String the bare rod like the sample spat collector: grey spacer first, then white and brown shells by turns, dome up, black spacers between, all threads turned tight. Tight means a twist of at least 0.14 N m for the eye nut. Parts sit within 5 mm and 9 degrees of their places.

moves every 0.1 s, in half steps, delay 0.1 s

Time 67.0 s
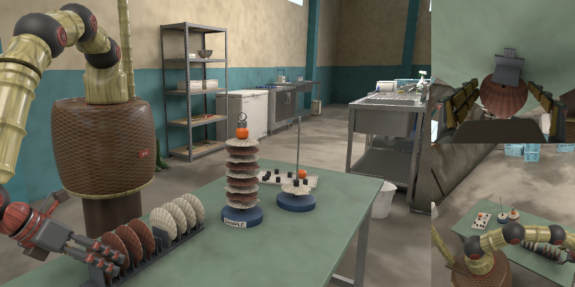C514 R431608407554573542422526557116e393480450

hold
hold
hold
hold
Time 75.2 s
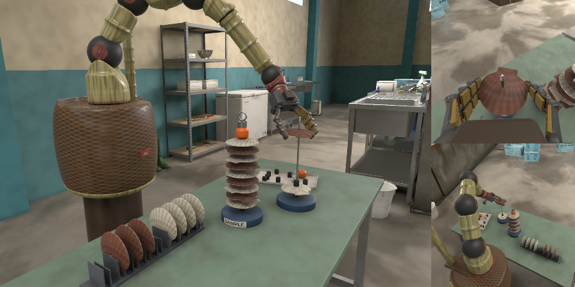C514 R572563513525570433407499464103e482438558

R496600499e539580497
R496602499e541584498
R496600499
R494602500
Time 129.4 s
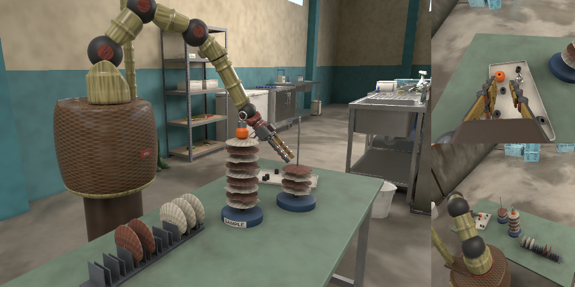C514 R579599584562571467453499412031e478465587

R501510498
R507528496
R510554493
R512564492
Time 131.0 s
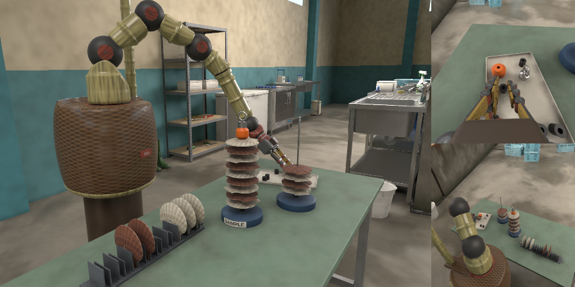C514 R582614583562571467454499411019e481479586

hold
hold
hold
R498482499
R498462499
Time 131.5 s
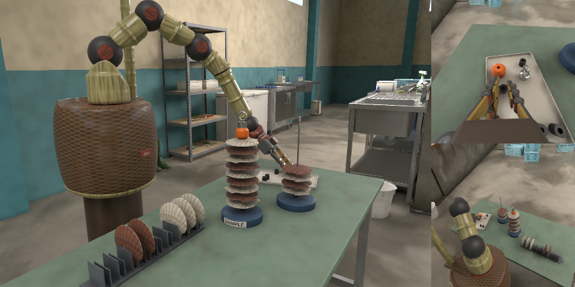C514 R582614583562571467454499411018e481479586

R497430497
R495408489500504500500
R493394475500510500500
R492392459500516500500
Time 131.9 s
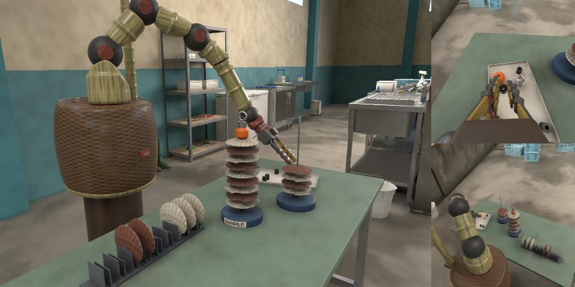C514 R582600582562570466453500412018e479469585

R490398443500522500500
R489404432498526501500
R487408427498528501500
R485408427498528501500
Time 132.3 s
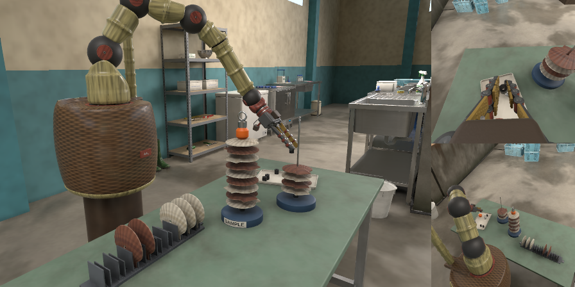C514 R580581570557571458440500420018e476452581

R486406429498528501500
R485406427499528502500
R485406427501528502500
R485408427500528500500
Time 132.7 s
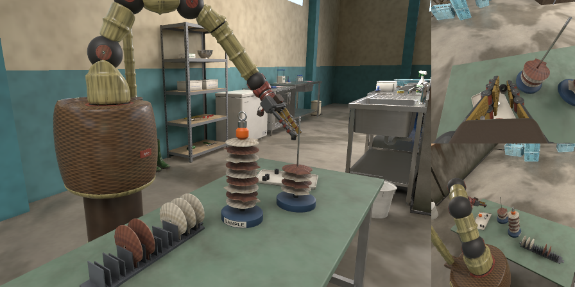C514 R578563556548571448427500432018e474439576

R485408427498528501500
R485406427498528501500
R486406429498528501500
R485408427498528501500
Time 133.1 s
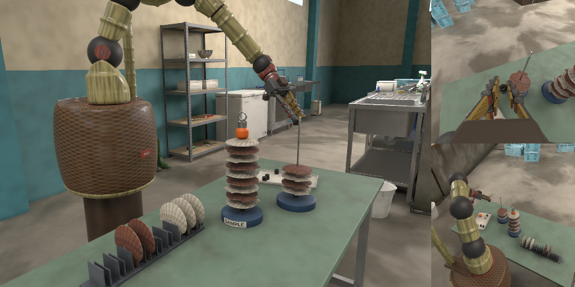C514 R576542540536571439414500449018e470426569

R483418420498526501500
R483434411500522500500
R483462413500516500500
R483486422
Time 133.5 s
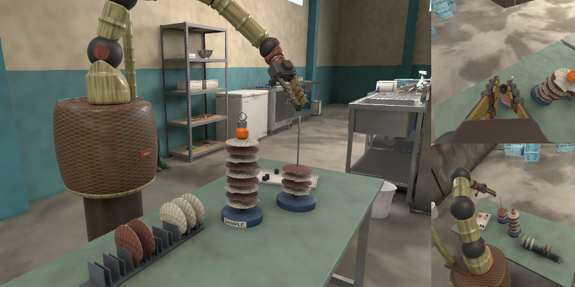C514 R573530525527571435408500462018e468421564

R488500443
R490502465
R493500483
R495498491
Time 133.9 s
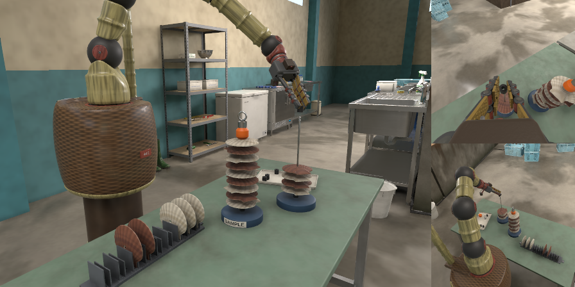C514 R572531514525571434407499463018e468420559

R496498495
Re523498500
hold
hold
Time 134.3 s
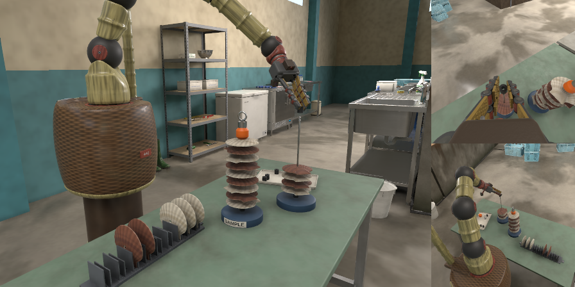C514 R572531514525571434407499463018e468420558

hold
hold
R496500499504502499500
R496506499506502498500
R495510497505500496500
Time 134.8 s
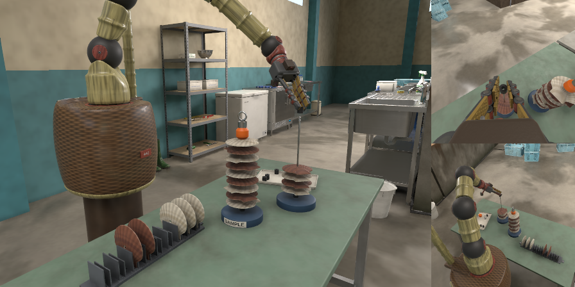C514 R571532514525572435407500464018e468420558

R495514497
R496514499
R496512501
R498506501
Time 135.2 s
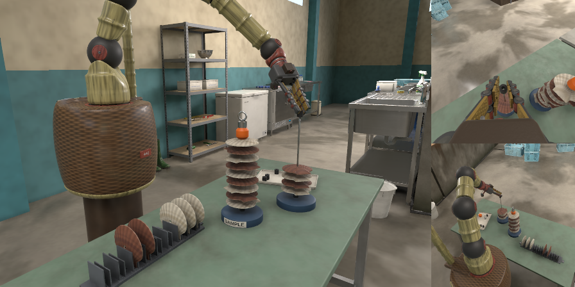C514 R571535513526572436407502464018e469421557

hold
hold
hold
R496508499
R496526499
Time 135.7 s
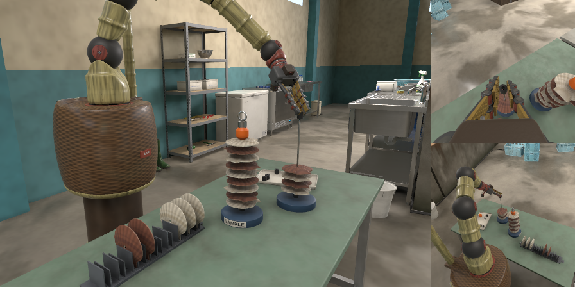C514 R571536513526572436407502464018e469421557

R496554499e533536499
R498574499
R498592499
R496598499
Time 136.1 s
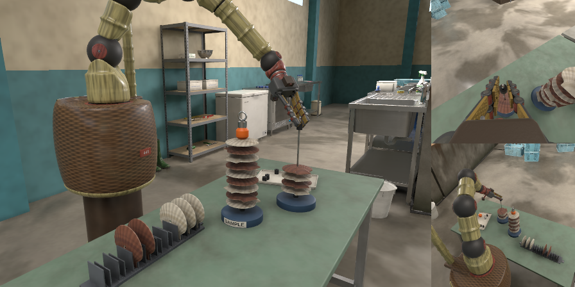C514 R572551513526572436407501464018e475430557

R494598500
R494594502
R494584500
R496566499
